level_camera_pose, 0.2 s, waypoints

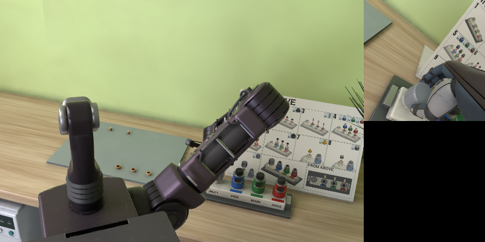R 153 792 1042, -1 100 0, 47 1 88, 32, tips 13 17 104, 20 62 106, 5 62 105, -8 34 49, -18 33 45. Base. Camera 877, 2 51 86, 100 -5 0
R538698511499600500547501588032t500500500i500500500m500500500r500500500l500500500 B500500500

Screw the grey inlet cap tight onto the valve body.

R538698511500600500582500557018t502520494i498490497m500490497r500501498l500501499
